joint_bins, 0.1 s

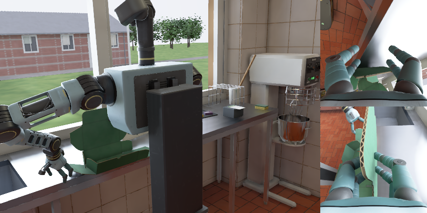R joints 36 39 -39 93 99 -71 29, 487 -70 1130, 0 83 -56, 100 -1 -2, 0, tips 19 -6 129, 19 6 129, -19 8 128, -19 -4 127. L joints 34 78 -76 121 40 -36 -93, 399 260 970, 42 -24 -87, 84 46 28, 64, tips 19 40 131, 19 -40 131, -19 -41 131, -19 40 131. Torso joints 896. Base. Camera -813 630 1553, 76 -61 -24, -63 -78 -4

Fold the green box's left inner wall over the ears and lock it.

128 128 128 128 128 128 128 0 128 128 128 128 128 128 128 128 128 128 128 128 134 122 129 121 152 120 102 146 128 128 128 128 128 128 128 128 128 128 128 128 128 128 128 128
